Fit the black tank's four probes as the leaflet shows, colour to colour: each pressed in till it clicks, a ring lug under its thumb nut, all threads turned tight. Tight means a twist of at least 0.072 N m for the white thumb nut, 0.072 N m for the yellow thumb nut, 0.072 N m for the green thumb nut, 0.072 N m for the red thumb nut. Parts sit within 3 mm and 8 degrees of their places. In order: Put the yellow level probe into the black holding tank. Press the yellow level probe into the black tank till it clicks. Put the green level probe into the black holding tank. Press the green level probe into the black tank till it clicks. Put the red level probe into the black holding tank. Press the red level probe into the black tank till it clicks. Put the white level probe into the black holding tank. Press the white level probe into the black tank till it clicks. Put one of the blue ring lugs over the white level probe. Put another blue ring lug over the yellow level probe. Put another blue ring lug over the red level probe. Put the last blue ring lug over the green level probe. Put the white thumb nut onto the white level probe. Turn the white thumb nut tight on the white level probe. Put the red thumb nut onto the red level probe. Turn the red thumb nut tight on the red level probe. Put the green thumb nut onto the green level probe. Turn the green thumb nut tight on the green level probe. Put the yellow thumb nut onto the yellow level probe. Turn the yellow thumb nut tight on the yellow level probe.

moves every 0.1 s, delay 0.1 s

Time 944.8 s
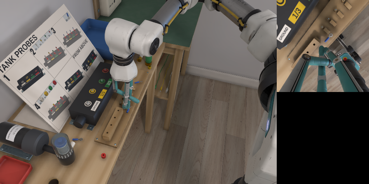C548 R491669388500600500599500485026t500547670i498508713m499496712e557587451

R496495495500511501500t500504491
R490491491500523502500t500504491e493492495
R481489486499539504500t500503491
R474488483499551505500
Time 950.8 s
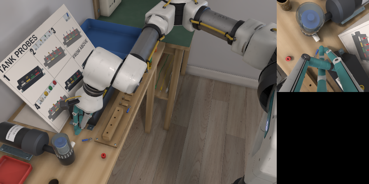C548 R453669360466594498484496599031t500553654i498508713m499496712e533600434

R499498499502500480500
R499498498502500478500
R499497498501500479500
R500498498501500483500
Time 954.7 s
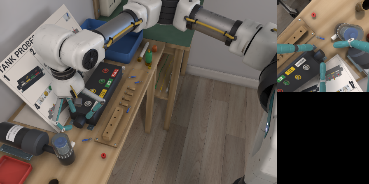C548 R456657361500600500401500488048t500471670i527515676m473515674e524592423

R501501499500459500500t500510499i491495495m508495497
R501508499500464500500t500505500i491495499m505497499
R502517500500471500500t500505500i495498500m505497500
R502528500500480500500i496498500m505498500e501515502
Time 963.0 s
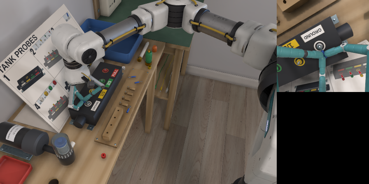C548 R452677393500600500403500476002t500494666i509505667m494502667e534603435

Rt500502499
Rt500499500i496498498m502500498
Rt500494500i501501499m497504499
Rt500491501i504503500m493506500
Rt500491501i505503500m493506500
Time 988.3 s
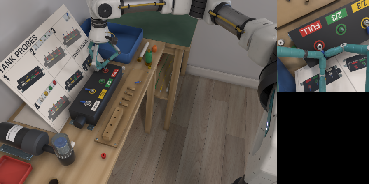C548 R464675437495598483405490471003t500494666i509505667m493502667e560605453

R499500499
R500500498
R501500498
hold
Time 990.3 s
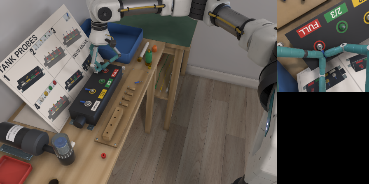C548 R464677437495599484403492478003t500494667i509505667m493502667e560606453

Rt500491501i504502500m494505501
Rt500491501i505503500m494505501
hold
R501499498t500497501m498501500
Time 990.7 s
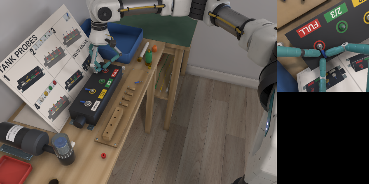C548 R464677437495599484403491478017t500485667i513508667m487508668e560606453

Rt500498501
R501498498
R501495499
R501491499
R501488498502500500500
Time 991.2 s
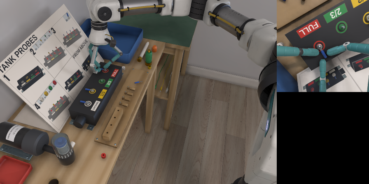C548 R464676437495599484403492478020t500483668i514508667m486508668e560606453

R500485497504500499500t500501500
R500482496508500498500
R499480496511500497500
R500481497512500496500e488485494
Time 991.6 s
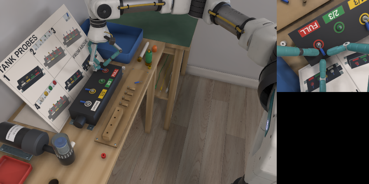C548 R464671437497599491403495477020t500484668i514508667m486508668e558603452

R500484497511500497500
R500489497
R500494498
hold
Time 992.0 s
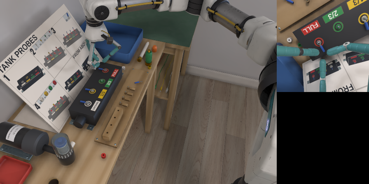C548 R464668437499600500403499477020t500484668i514508667m486508668e556600451

hold
hold
R512500496500494500500
R525503494501487501500
R541506492501478501500
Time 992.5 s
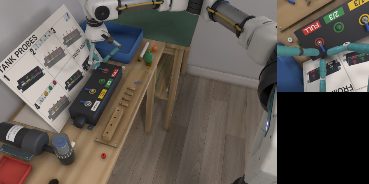C548 R467668437499600500404500472020t500484668i514508667m486508668e558600452

R552507491501472502500
R558509489501467502500
R561509488501465502500e557504518
R560509488501466502500e557502515
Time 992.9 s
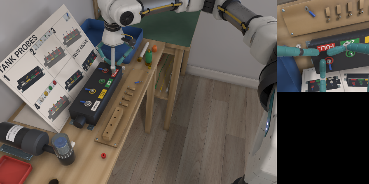C548 R484671434496600501419498442020t500484668i514508667m486508668e575602458

R556508489501469501500
R547507490501474501500
R536506492501480500500
R522503495
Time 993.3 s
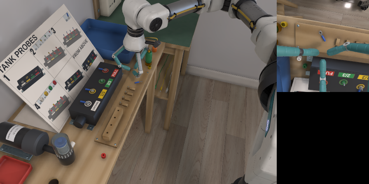C548 R500674431494600501441498419020t500484668i514508667m486508668e590603462

R510501497500494500500
hold
R501499498
hold
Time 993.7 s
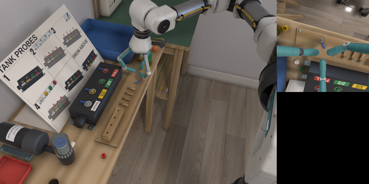C548 R503674431494600501446497416020t500484668i514508667m486508668e593603462

hold
R499512499500500499500
R498526500
R497536500500499499500
R497535500
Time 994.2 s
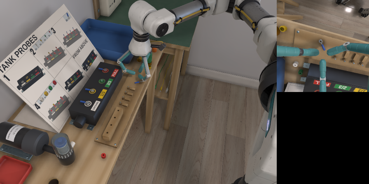C548 R502681431495600501446498416020t500484668i514508667m486508668e592605462

R498528499
R499521499
R499512499
R500505499
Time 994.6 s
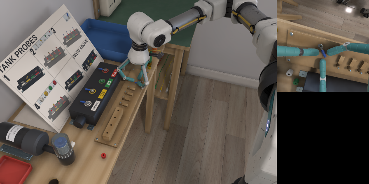C548 R501689431495600501446498416020t500484668i514508667m486508668e591609461

hold
hold
Rt500503500i498499500m503499500
Rt500505500i496498500m504498500
Rt500505500m504498500
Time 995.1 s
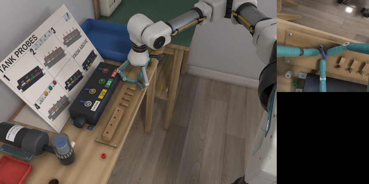C548 R501690431495600501446498416015t500487668i513508667m488507668e591609461

Rt500505500i496497500m504497500
Rt500505500i496497500m504497500
Rt500505500i496497500m504497500
Rt500505500i501500500m505498500
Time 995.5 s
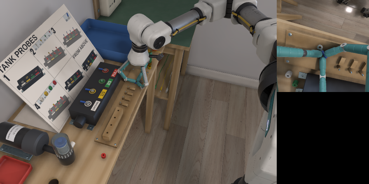C548 R501690431495600501446498416005t500493668i509505668m492504668e591609461

Rt500505500m505498500
Rt500501499i498499499m502500499
Rt500502498i494497498m503498497
Rt500503497i494496497m504498496
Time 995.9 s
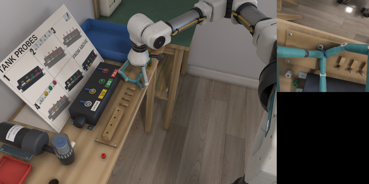C548 R501690431495600501446498416003t500495668i510506668m494503668e591609461

R500497499
R501493499t500503498
R501489499
R502485498
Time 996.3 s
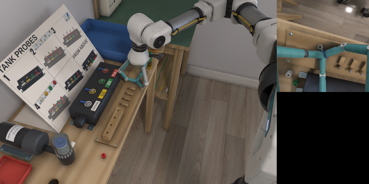C548 R501688431495600501446498416002t500495667i510506668m494503668e591608461

R502482498e503491501
R502481498
R501485499
R501491498
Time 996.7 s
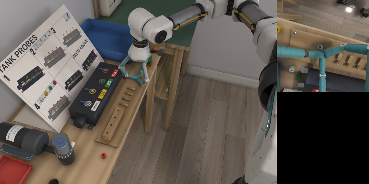C548 R502683431495600501446498416002t500495667i510506668m494503668e592606462

hold
hold
hold
hold
R494485498500501500500
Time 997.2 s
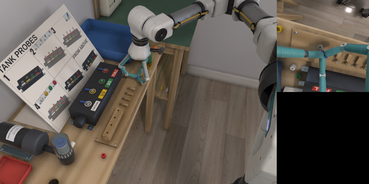C548 R502682431495600501446498416002t500495667i510505668m494503668e592605462

R486472496500504500500
R472465493499513499500
R459468489499524498500
R448478487499534498500
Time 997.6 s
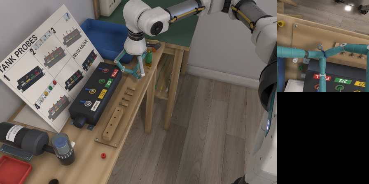C548 R495673429496600500437498423002t500495667i510505668m494503668e584603461

R443488485499540497500e440495484
R440494485499541498500e439497480
R440497485499538498500i494497497e439498476
R446499486500531499500m505498497e447500476
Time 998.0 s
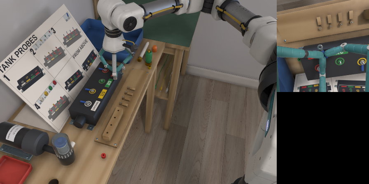C548 R476671425499600500410499457002t500495667i510506668m494503668e563601454

R455501488500523499500
R470506492500514500500t500503498
R483510495
R493510498
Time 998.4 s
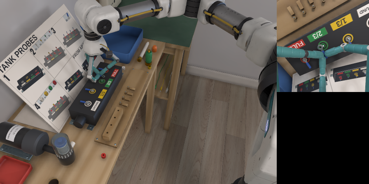C548 R464672422501600500403501477002t500495667i510506668m494503668e552602448

hold
hold
hold
hold
R501500499
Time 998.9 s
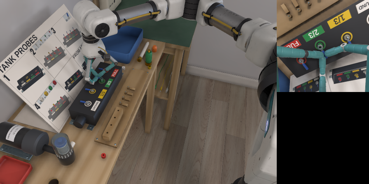C548 R463674422500600500403500477002t500495667i510506668m494503668e551603448

R500501500
R500502500
hold
R500501499501500500500
hold
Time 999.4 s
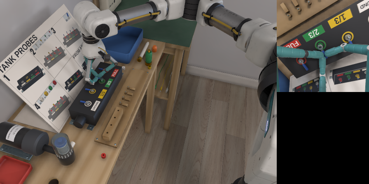C548 R463675423500600500403500477002t500495667i510506668m494503668e551604448

hold
R501499499
R501500500
hold
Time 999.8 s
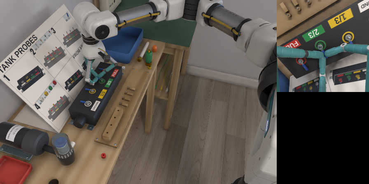C548 R463675423500600500403500477002t500495667i510506668m494503668e551604448

R500500500
Ri494496497
R500500499t500502499i495497498m503499498
hold
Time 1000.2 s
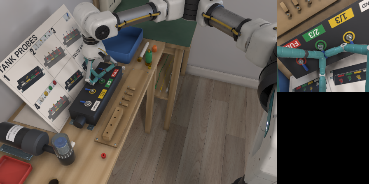C548 R463676423500600500403500477002t500495667i510506668m494502668e551604448

R500502498
R500502498500499500500
hold
hold
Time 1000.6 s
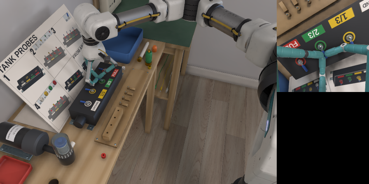C548 R463677423500600500403500477002t500495667i509506668m493502668e551604448

hold
R501499499t500502499i496497498
Rt500499499i498498498m501501498
Rt500493500i502501499m496504499
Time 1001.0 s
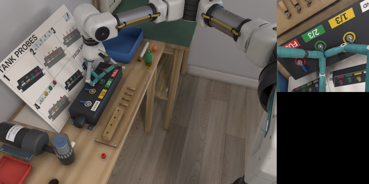C548 R463677423500600500403500476003t500495667i509506668m493502667e551604448

Rt500490501i504502500m493505500
Rt500490501i504502500m493505501
Rt500495501m496503501
hold
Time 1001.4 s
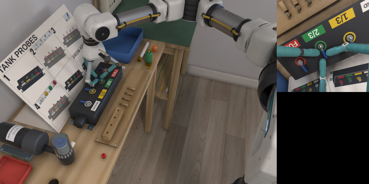C548 R463677423500600500403500476019t500484668i513508667m486508668e551604448

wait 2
R500495498
R500491498
R500485498
R501481499
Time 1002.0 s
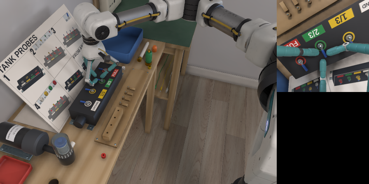C548 R463675423500600500403500476019t500484668i514508667m486508668e551604448

R501478499
R501477499
R501482499
hold
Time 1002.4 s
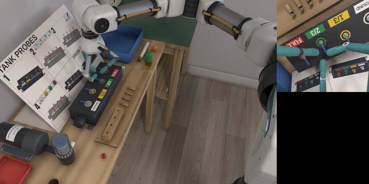C548 R463668423500600500403500476019t500484668i514508667m486508668e551601448

hold
hold
hold
R508493509e509495505
R516488519
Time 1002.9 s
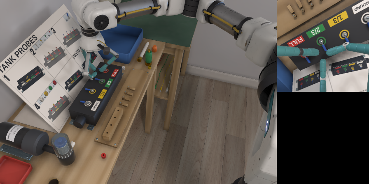C548 R463667423500600500403500476019t500484668i514508667m486508668e551600448

R521484526
R521485525
R514489517
hold
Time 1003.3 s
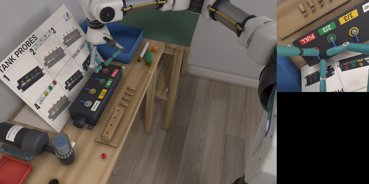C548 R469663431500600500403500476019t500484668i514508667m486508668e559598452

R503496502500500500500
R501498499
hold
hold
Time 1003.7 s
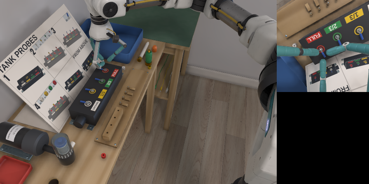C548 R470662432500600500403500476019t500484668i514508667m486508668e560598453

Rt500497504i503502504m497501504
Rt500480519i517510519m484509519
Rt500451530i542524531m458524531
Rt500434526i553530527m448530527
Rt500445511i545526512m455526512
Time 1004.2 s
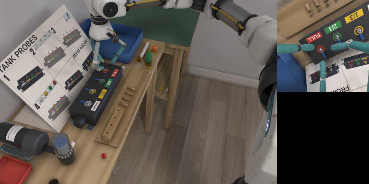C548 R470663432500600500403500476089t500448695i543525694m457525695e559598453

Ri528516501m471516501
Rt500489499i514509499m485509499
Rm493504499
hold
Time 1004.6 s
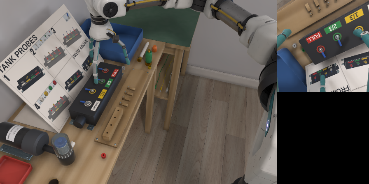C548 R470663432500600500403500476175t500404700i583548700m416548700e559598453

R501499500500497500500t500506500i494496500m505497500
R504499503500491500500t500512500i490494500m510494500
R506499507500484501500i491494500m510494500
R509499510500478501500t500510499i491495499m509495499
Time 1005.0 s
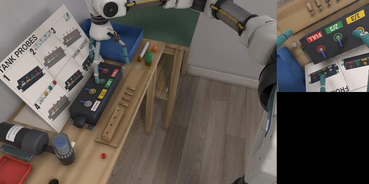C548 R471663433500600500405500469158t500414700i574543700m426542700e561598453

R511499512499473502500t500511500i491495500m509495500
R513499514499468501500t500511500i491495500m510495500
R513499514500464502500t500512500i490494500m510494500e519500508
R512499512500462502500t500511500i490494500m510494500
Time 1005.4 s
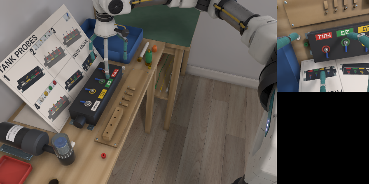C548 R474663438498600499421498439131t500428700i563536700m438536700e566599455

R510499510500460502500t500511500i490494500m510494500
R508498508500459502500t500512500i490494500m510494500
R507498507501459503500t500511500i490494500m510494500
R507499507501459503500t500511500i490494500m510494500
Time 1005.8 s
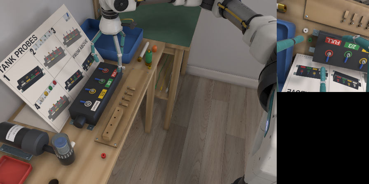C548 R477663441496600497456496410101t500443700i550529700m450529700e570599457

R508499508501459503500t500512500i490494500m510494500e512501504
R508499508501459503500t500512500i490494500m510494500e513500504
R508499508501459503500t500512500i490494500m510494500e511500503
R508499507502459503500t500512500i489494500m510494500e512502503
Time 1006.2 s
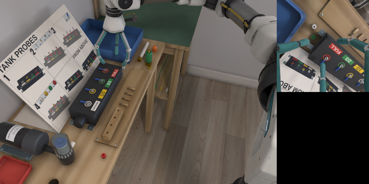C548 R479663444494600496500496400072t500458700i537521700m463521700e574599458

R507500507502458503500t500512500i489494500m511494500e511502503
R507500507502458504500t500512500i489494500m511494500
R508501509502459504500t500513500i489494500m511494500
R510501510502460504500t500512500i489494500m511494500
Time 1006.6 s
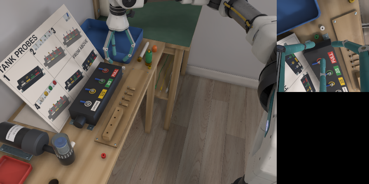C548 R481663447492600495546499411041t500474700i524514700m476514700e578600459

R512503512502462503500t500505498i494496498m507496498
R513504514502464503500t500517494i478487492m522487492
R512505514502467503500t500501500i498499500m502499500
R512505513502471503500t500510498i488493497m512493497
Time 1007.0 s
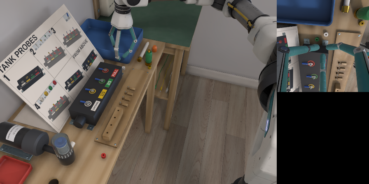C548 R485665451491599494578503437004t500489696i506504695m494504695e583601460

R510507510502477503500t500492503i509506504m491505504
R507508508502485502500t500495502
R505508506501492501500m491505503e507501501
hold
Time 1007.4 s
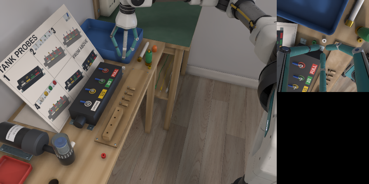C548 R487668455490599493589506455022t500482700i515509699m485508699e587602461

hold
hold
hold
R499512498t500503499i499499499m502499499
R498526497t500510497i490494497m511494497
